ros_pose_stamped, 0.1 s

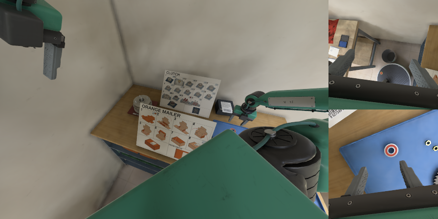R 244 -659 112, 0 0 -100, -86 -51 0, 64. L 378 100 619, 10 59 -81, 64 -66 -40, 110. Base. Head -30 49. Camera 119 -41 714, 57 -33 -75, -50 -87 0
right_pose: {position: {x: 0.2445, y: -0.6588, z: 0.1122}, orientation: {x: 0.869, y: -0.494, z: 0.002, w: 0.001}}
right_gripper: {position: 0.0640}
left_pose: {position: {x: 0.3775, y: 0.0998, z: 0.6187}, orientation: {x: -0.897, y: -0.312, z: -0.150, w: 0.274}}
left_gripper: {position: 0.1100}
base: {forward: 0.0000, left: 0.0000, turn_left: 0.000}
head: {pan: -0.520, tilt: 0.851}

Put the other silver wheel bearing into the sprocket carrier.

right_pose: {position: {x: 0.2280, y: -0.6741, z: 0.0659}, orientation: {x: 0.871, y: -0.491, z: 0.002, w: 0.001}}
left_pose: {position: {x: 0.3783, y: 0.0991, z: 0.6185}, orientation: {x: -0.897, y: -0.312, z: -0.149, w: 0.274}}
head: {pan: -0.518, tilt: 0.851}
